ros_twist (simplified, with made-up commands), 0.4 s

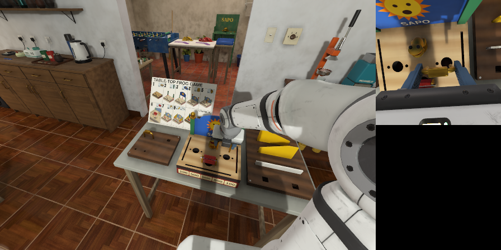R 474 76 127, 35 -3 -94, -11 -99 -1, 63. Base. Camera 8 163 603, 76 12 -63, 16 -99 0

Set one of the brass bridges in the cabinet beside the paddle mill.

twist: {linear: {x: -0.001, y: -0.047, z: -0.061}, angular: {x: 0.00, y: 0.00, z: 0.00}}
gripper: {position: 0.053}
cmd_vel: {linear: {x: 0.000, y: 0.000}, angular: {z: 0.000}}
